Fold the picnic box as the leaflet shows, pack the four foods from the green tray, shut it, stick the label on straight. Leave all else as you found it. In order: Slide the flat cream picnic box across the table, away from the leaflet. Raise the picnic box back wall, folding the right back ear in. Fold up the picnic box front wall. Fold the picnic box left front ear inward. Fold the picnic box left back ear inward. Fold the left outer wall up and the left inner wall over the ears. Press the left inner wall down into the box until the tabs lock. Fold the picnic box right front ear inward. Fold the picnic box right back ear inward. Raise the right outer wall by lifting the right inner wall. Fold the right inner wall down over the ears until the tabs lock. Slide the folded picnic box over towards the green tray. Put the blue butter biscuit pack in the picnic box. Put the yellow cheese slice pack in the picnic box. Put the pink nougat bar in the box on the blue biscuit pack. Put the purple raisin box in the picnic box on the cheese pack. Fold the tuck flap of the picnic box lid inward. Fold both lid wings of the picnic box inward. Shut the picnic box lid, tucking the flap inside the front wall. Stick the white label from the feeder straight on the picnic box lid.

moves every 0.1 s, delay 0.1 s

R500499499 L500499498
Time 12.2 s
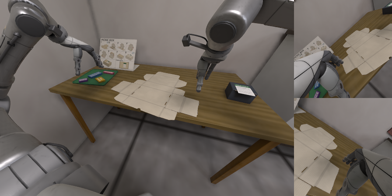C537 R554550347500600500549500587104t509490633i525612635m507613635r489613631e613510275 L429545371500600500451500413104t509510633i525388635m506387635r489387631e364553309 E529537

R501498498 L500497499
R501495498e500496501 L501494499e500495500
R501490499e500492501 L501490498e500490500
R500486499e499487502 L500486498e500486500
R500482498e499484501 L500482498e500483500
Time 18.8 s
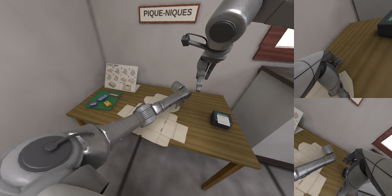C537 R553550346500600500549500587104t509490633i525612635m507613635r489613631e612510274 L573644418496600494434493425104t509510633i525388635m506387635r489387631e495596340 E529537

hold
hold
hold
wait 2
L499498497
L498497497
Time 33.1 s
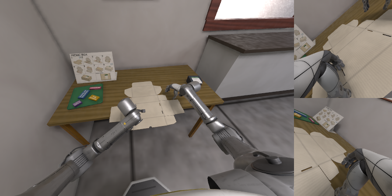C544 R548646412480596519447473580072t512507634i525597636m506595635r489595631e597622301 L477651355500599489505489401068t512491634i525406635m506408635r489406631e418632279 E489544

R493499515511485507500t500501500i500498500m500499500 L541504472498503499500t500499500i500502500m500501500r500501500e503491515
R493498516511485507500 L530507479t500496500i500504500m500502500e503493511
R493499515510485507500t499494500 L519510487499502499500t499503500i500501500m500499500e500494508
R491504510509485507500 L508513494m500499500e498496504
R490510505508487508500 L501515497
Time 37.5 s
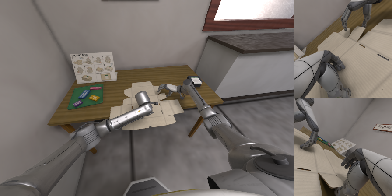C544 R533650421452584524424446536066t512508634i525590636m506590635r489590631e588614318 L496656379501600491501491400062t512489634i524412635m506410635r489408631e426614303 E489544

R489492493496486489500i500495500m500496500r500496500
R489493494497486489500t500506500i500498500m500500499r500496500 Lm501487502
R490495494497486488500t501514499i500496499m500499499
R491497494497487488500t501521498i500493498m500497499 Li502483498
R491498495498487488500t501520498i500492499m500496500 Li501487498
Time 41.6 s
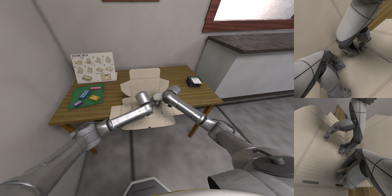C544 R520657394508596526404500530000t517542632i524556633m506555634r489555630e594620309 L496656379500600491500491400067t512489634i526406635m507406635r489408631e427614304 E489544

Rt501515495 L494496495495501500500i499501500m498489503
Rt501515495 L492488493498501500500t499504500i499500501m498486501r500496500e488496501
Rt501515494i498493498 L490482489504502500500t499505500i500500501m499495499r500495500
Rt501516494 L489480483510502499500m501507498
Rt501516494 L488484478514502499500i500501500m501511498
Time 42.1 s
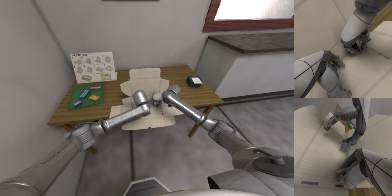C544 R520657393508597525404500530000t517540633i524555633m506554634r489555630e594620308 L492650374500600495497494400079t511493634i525403636m505393637r489404631e422613302 E489544

Rt501516494 L489489475517502500500
Rt501516494 L493494470518502499500m500504499
Rt501517494 L497497465518502499500
Rt501517494 L501498462518502499500e483519468
Rt501516494 L502500461518502499500e486518468
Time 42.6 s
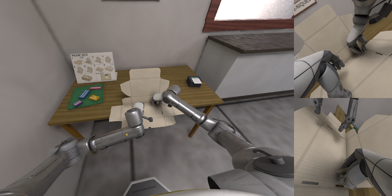C544 R520657393508597525404500529000t517540633i523555633m506554634r489555630e594620309 L488644359502596528494528404074t511494634i525404636m506404635r489403631e409623288 E489544

Rt501516494 L503501460518501499500e488518466
Rt501517494 L503503462518501499500e490517466
Rt501517494 L502508467517501499500e490514468
Rt501517494 L501516475515501498500
Rt501516494 L500527485512501498500
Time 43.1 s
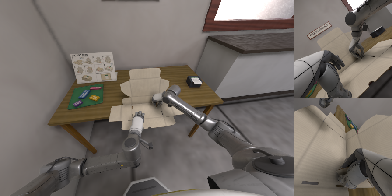C544 R520657393508597525404500529000t517540633i523555633m506554634r489555630e594620309 L489645341504581558493558419074t511494634i525404636m506404635r489403631e402632271 E489544

Rt501517494 L498534493510501499500e495506482
Rt501517494 L498535499508501500500e497503490
Rt501517494 L498528506506500500500e500501496
Rt501517494 L498515515503500499500e501498504
Rt501517494 L498500521e500496511
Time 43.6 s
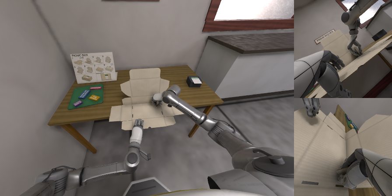C544 R520657393508597525404500529000t517540633i523555633m506554634r489555630e594620309 L488660340506571570494571429074t511494634i525404636m506404635r489403631e400635262 E489544

Rt501517494 L498487520500500500500e498494513
Rt501517494 L498477516
Rt501517494 L499466513
Rt501517494 L499461513e496490515
Rt501517494 L499462520499500500500t501495500e497487521
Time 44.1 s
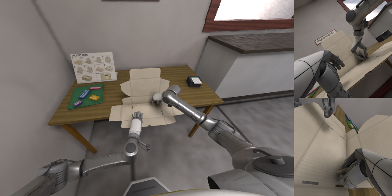C544 R520657393508597525404500529000t517540633i523555633m506554634r489555630e594619309 L487649349506571570494571430079t511499634i525404636m506404635r489403631e399632268 E489544

Rt501517494 L498468528497500500500e499486524
Rt501517494 L497477536494500501500t501492500e501484527
Rt501517494 L496488541493500501500t501491501e502483527
Rt501517494 L496499539t502490501e503487520
Rt501517494 L497506530e503492512
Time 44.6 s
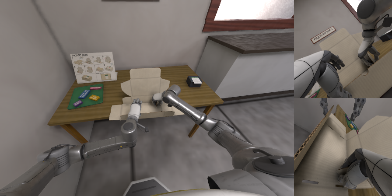C544 R520657393508596525404500529000t517540633i523555633m506554634r489555630e594619309 L485637366506576564494565424078t511498633i525404636m506404635r489403631e399623281 E489544

Rt501517494 L496508516t502491500e500497504
Rt501517494 L494506499t501492500
Rt501517494 L489501481502500500500t501493500
Rt501517494 L484500468503500500500
Rt501517494 L480504465505500500500t500499500e476505470
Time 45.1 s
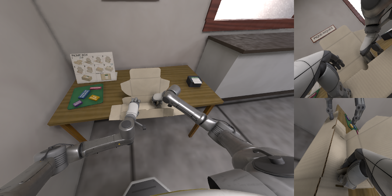C544 R520657393508597525404500529000t517540633i523555633m506554634r489555630e594619308 L481638366506576565494565425069t512489634i525404636m506404635r489403631e397622281 E489544

Rt501517494 L479508470506500500500
Rt501517494 L484508479504500500500t500501500
Rt501517494 L491506488502500500500t500502500
Rt501517494 L496503494501500500500t499503500
Rt501517494 Lt499504500
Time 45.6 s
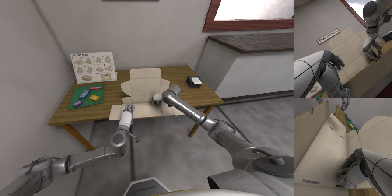C544 R520657393508596525404500529000t517540633i523555633m506554634r489555630e594620309 L473641355506571570494571430070t512491634i525404636m506404635r489403631e387624268 E489544

Rt501517494 L501501500
Rt501517494
Rt501517494
Rt501517494
Rt501517494 L501501502
Rt501517494 L501502503
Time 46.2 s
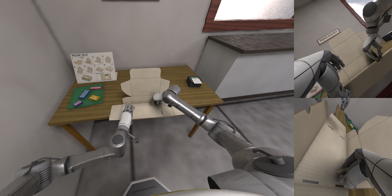C544 R520657393508596525404500529000t517540633i523555633m506554634r489555630e594620309 L472641354506571571494571430074t511494634i525404636m506404635r489403631e387624267 E489544

Rt501517494
Rt501517494
Rt501517494
Rt501517494
Rt501517494 L499501501500501500500t500503500i500497500m500497500r500498500
Rt501517494 L496501500498503501500t499507500i500494500m500494500r500494500
